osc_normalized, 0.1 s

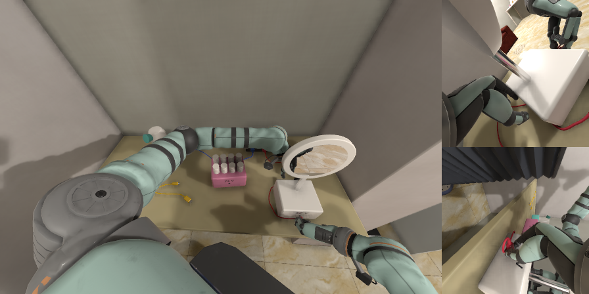R 381 -60 842, 59 30 -75, -43 90 2, 0, tips 17 35 104, 13 53 105, 5 38 52. L 502 28 867, 0 0 -100, -29 96 0, 19, tips 13 -18 104, 12 -62 106, 6 -37 62. Base. Head 35 42. Camera 118 48 1385, 53 43 -73, 57 -82 -6

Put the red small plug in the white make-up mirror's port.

[0.002, 0.003, 0.001, -0.002, -0.005, 0.005, 1.00, 0.000, 0.000, 0.000, 0.000, 0.000, 0.000, 0.000, 0.000, 0.000, 0.000, 0.000, 0.000, 0.000, 0.000, 0.000, 0.55, 0.000, 0.000, 0.000, 0.000, 0.000, 0.000, 0.000, 0.000, 0.000, 0.000, 0.000, 0.000, 0.000, 0.000]
